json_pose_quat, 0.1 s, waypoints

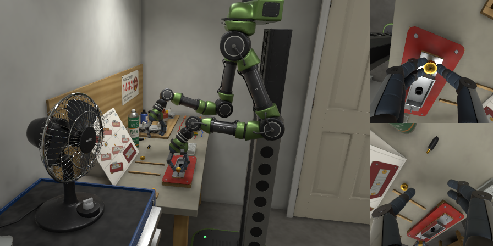R 481 -89 121, 0 0 -100, -71 -71 0, 64, tips 0 -41 145, 12 40 147, -12 40 147. L 302 219 69, -1 2 -100, 97 26 -1, 16, tips 0 16 145, 12 -17 147, -12 -16 146. Base. Camera 139 1495 700, 10 -95 -30, -99 -12 4
{"right": {"position": [0.481, -0.089, 0.121], "rotation": [0.002, -0.924, 0.383, 0.002], "gripper": 0.064, "thumb": [0.000, -0.041, 0.145], "index": [0.012, 0.040, 0.147], "middle": [-0.012, 0.040, 0.147]}, "left": {"position": [0.302, 0.219, 0.069], "rotation": [0.009, -0.609, -0.793, -0.003], "gripper": 0.016, "thumb": [0.000, 0.016, 0.145], "index": [0.012, -0.017, 0.147], "middle": [-0.012, -0.016, 0.146]}, "base": [0.000, 0.000, 0.000]}

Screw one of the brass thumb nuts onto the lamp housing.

{"right": {"rotation": [0.001, -0.924, 0.382, 0.000], "gripper": 0.065, "thumb": [0.000, -0.042, 0.145], "middle": [-0.012, 0.041, 0.147]}, "left": {"position": [0.302, 0.219, 0.057], "rotation": [0.004, -0.609, -0.793, 0.000], "gripper": 0.001, "thumb": [0.000, 0.002, 0.140], "index": [0.012, -0.002, 0.141], "middle": [-0.012, -0.006, 0.142]}, "base": [0.000, 0.000, 0.001]}
